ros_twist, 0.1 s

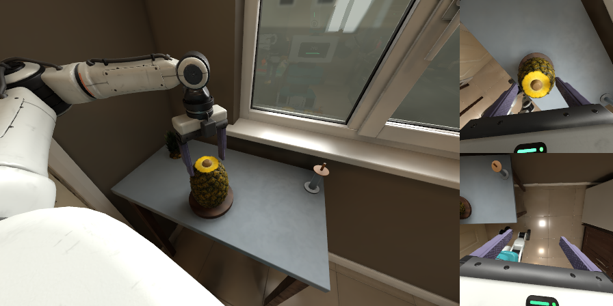R 402 -282 413, 0 0 -100, 0 -100 0, 128. L 394 291 194, 0 0 -100, 94 -34 0, 101. Base. Head 33 40. Camera 142 46 524, 65 41 -64, 54 -84 0

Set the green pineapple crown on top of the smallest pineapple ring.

right_twist: {linear: {x: 0.000, y: 0.000, z: 0.000}, angular: {x: 0.00, y: 0.00, z: 0.00}}
right_gripper: {position: 0.128}
left_twist: {linear: {x: 0.037, y: 0.107, z: 0.070}, angular: {x: 0.00, y: 0.00, z: 0.00}}
left_gripper: {position: 0.101}
cmd_vel: {linear: {x: 0.000, y: 0.000}, angular: {z: 0.00}}
head: {pan: 0.00, tilt: 0.00}
